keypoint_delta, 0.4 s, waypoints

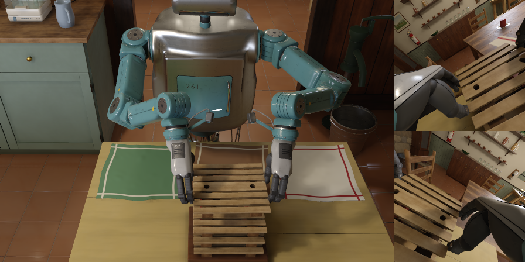R -12 773 730, 21 98 -1, -9 1 -100, 63, tips 9 6 124, 19 86 125, 4 83 125. L 189 773 729, -20 98 -1, -9 -1 100, 47, tips 11 -16 124, 18 -81 126, 4 -74 125. Base. Camera 1779, 0 62 78, 100 0 0

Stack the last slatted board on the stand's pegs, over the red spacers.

R506509501497500496502500505t505502500i502498500m500501500 L494509502498501494496500503t503499500i503503500m500500499 B500500500
